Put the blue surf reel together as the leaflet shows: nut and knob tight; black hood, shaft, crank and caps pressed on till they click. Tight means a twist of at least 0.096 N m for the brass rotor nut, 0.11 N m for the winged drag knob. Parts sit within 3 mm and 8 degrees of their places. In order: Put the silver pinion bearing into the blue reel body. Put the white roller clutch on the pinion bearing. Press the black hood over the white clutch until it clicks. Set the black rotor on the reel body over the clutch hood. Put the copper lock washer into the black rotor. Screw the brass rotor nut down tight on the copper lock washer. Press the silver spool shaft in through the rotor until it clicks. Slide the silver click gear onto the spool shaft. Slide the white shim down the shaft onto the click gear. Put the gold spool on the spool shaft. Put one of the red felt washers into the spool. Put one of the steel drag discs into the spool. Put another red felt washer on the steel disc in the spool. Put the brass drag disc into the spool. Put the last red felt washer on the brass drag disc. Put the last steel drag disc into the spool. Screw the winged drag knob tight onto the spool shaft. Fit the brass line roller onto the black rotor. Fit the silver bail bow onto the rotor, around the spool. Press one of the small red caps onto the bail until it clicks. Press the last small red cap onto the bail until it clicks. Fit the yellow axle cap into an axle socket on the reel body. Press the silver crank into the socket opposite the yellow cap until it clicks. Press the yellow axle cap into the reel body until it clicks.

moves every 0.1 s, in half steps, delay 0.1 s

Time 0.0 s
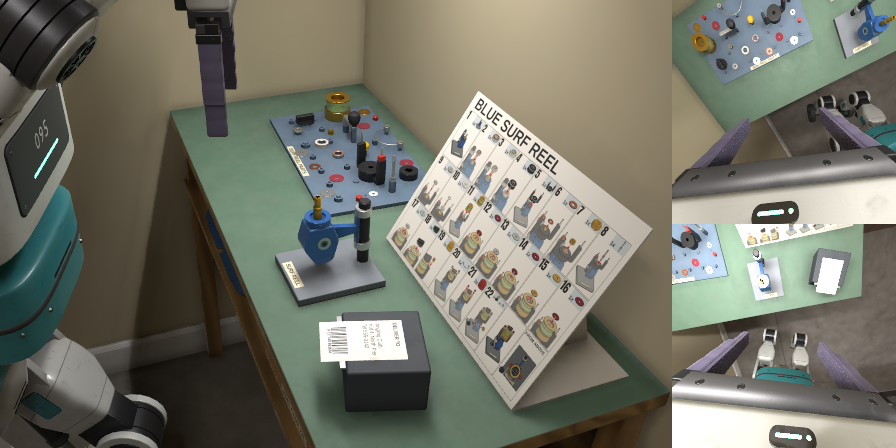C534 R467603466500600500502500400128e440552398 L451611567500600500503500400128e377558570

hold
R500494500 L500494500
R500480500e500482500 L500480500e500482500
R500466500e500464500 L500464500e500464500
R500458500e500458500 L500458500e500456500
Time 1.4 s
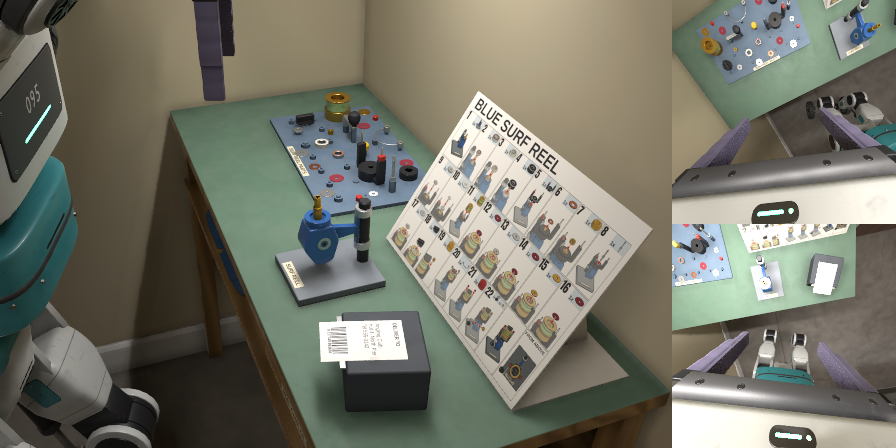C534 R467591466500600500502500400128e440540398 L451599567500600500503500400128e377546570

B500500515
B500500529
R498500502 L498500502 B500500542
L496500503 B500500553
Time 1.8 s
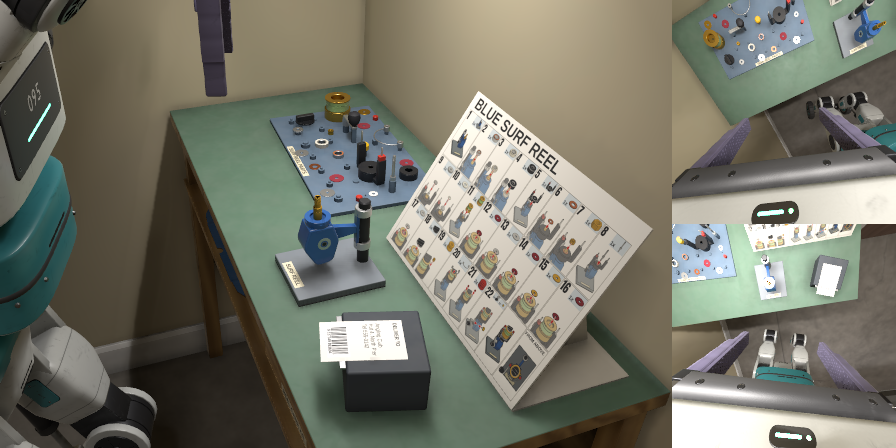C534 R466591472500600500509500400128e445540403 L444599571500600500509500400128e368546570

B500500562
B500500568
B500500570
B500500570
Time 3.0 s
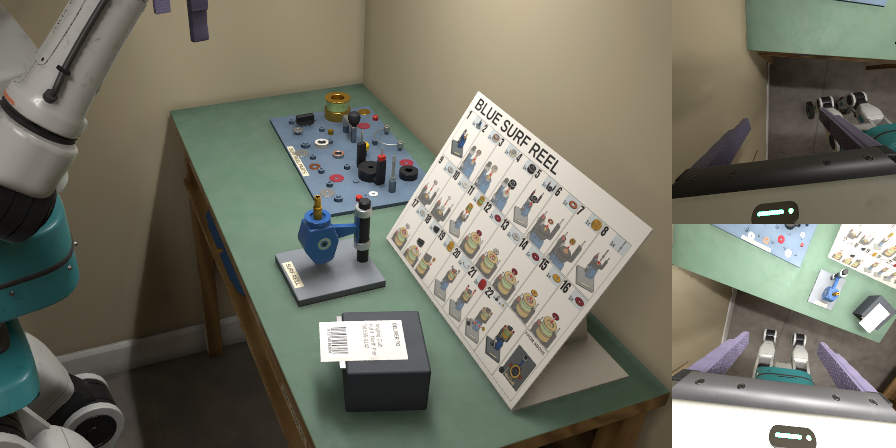C534 R447591511500600500553500415128e460540439 L382599590500600500553500415128e317546555

B531500500
B544500500
R505502503 B552500500
B554500501
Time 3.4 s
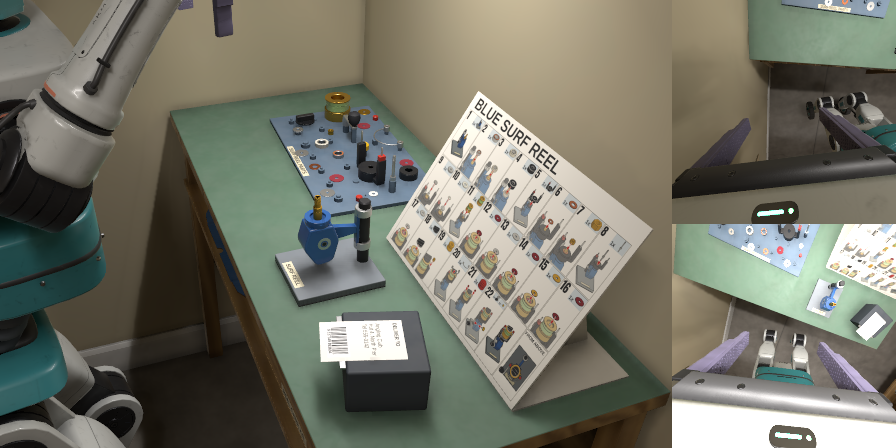C534 R460591519500600500553500415128e475540449 L395599598500600500553500415128e333546565

B550500501
B541500501
B528500500
B512500500
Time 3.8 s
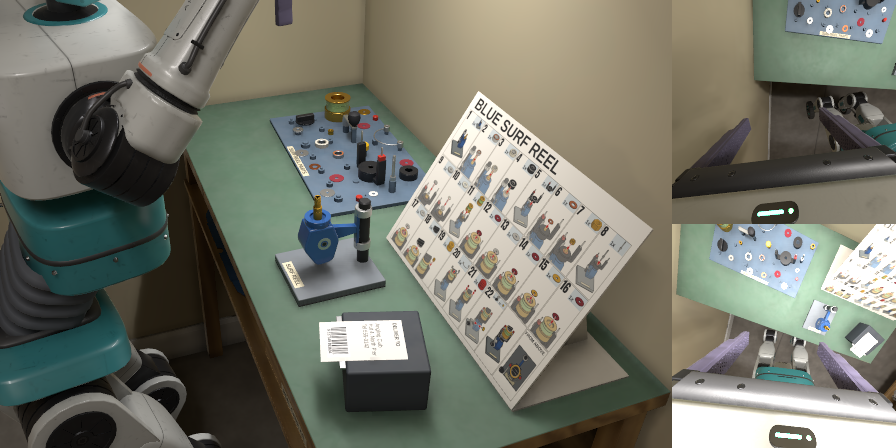C534 R479592531500600500553500415128e491540459 L413600609500600500553500415128e349546575

B501500496
B498500487
B499500475
B500500463
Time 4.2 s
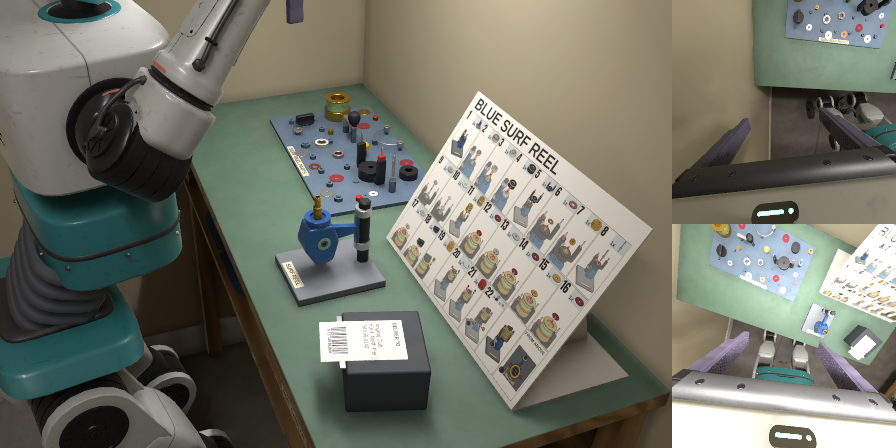C534 R480591529500600500551500414128e490540456 L417599609500600500551500414128e353546577

L504500499 B501500454
R502500498 B501500446
L502500500 B501500438
B500500432
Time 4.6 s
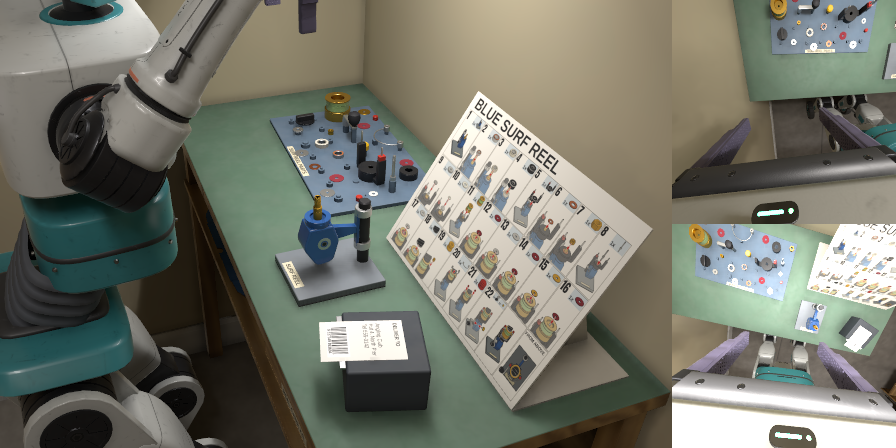C534 R488591519500600500540500408128e488540446 L435599607500600500540500408128e366546583

L502500500 B500500428
B500500425
B500500424
B500500426
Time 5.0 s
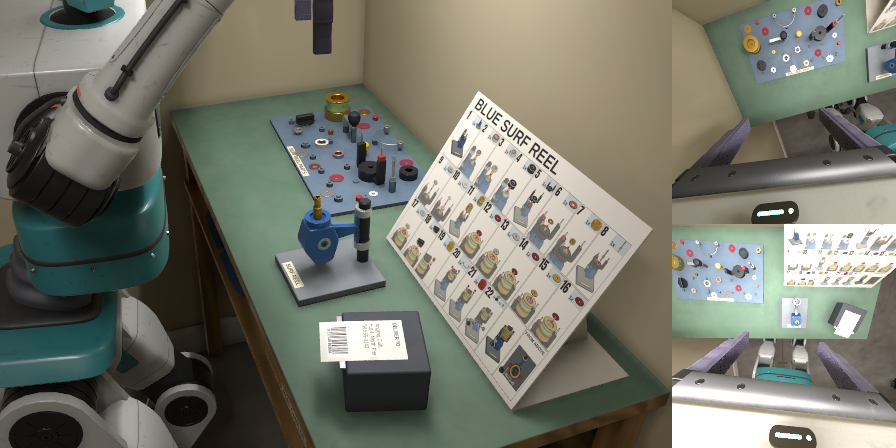C534 R497592498500600500515500401128e478540424 L469599596500600500515500401128e398546590

B500500428
B500500432
B500500438
B500500446
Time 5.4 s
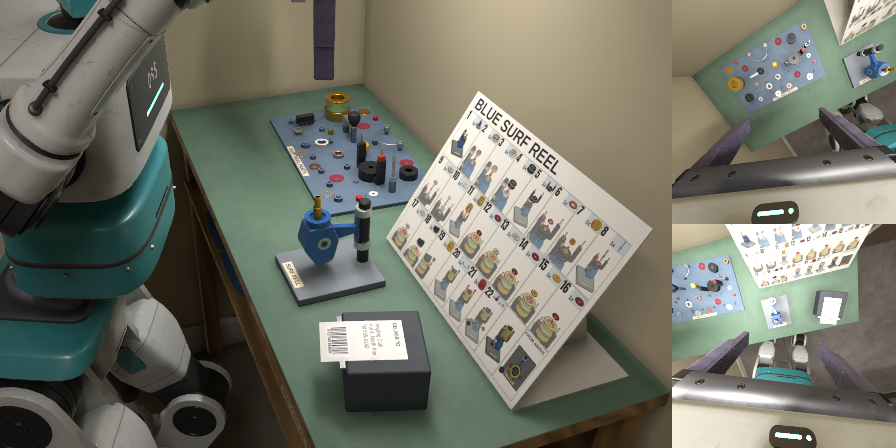C534 R500592479500600500496500400128e469540413 L491599581500600500496500400128e418546590

B500500454
L498500502 B500500464
B500500475
R498500502 B500500486
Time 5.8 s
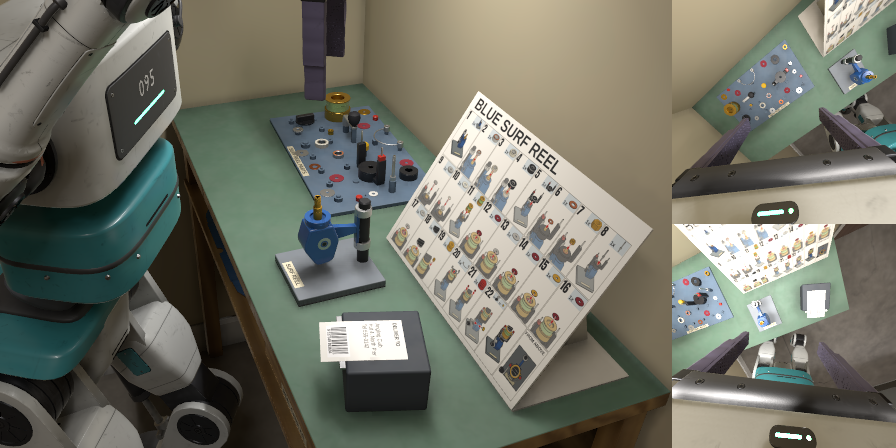C534 R500592466500600500481500402128e459540405 L506599568500600500481500402128e435546587

L498500502
hold
R500500502
hold
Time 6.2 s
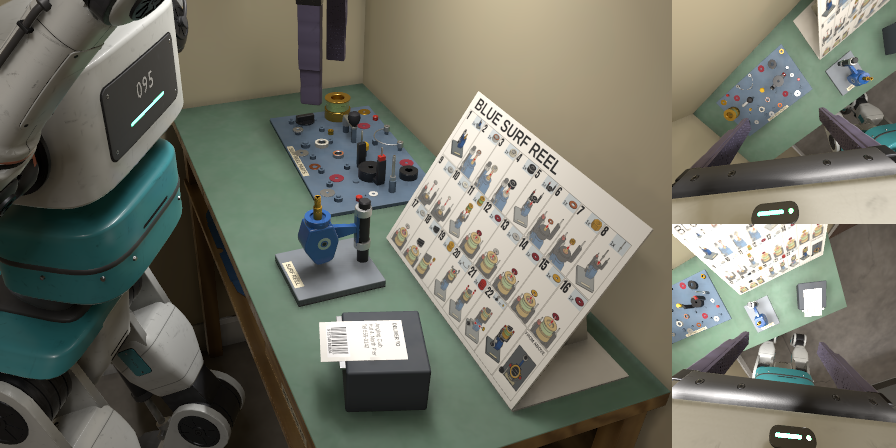C534 R500592464500600500479500402128e457540404 L508599566500600500479500402128e437546586

hold
hold
L498500502
L498502509
L496508519500498498500
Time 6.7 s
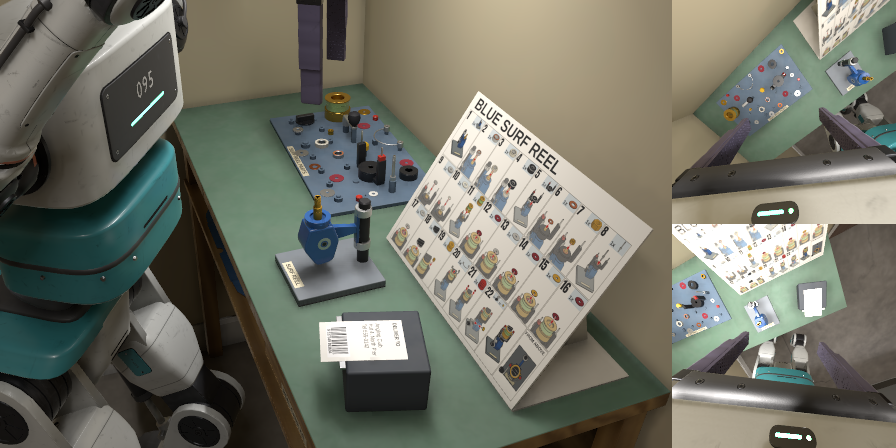C534 R500592464500600500479500402128e457540404 L508599566500600500479500402128e437546587

L494512532500496498500
L490516543500496498500e480516514
L487522547500496498500e473520517
L484530552500496498500e472530522
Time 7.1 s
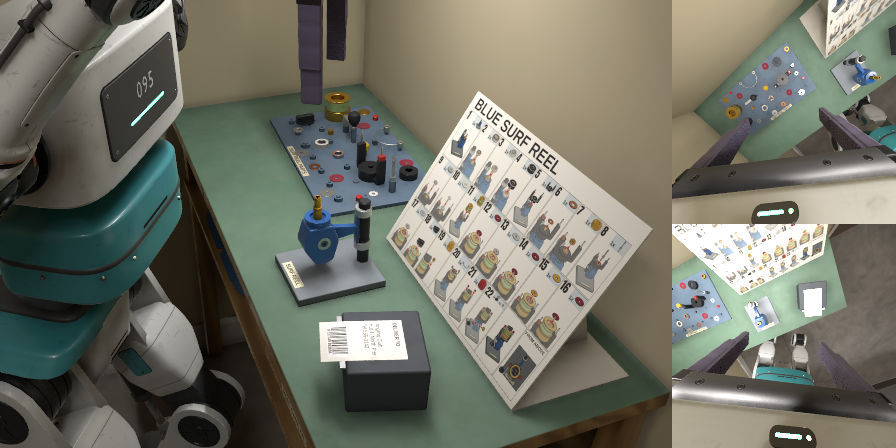C534 R500592464500600500479500402128e457540404 L506602574502600499481500402128e432551591

L482538556498496498500e472538526
L482546556e473544528
L482554552498500500500e475548527
L480562547498502500500e479554527
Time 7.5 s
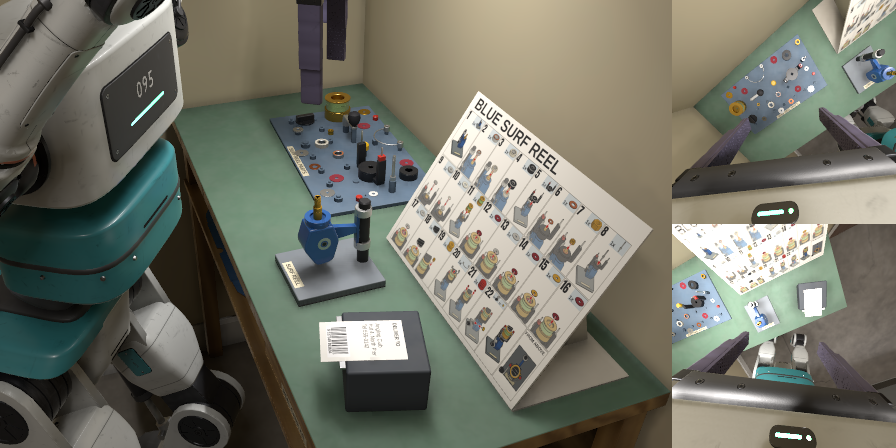C534 R500591464500600500479500402128e457540404 L503610585503600498483498401128e428558595

L483568540498504500500e483558526
L488572531498506502500e490560524
L494574522498510502500e498564523
L498576513498514502500e504562520
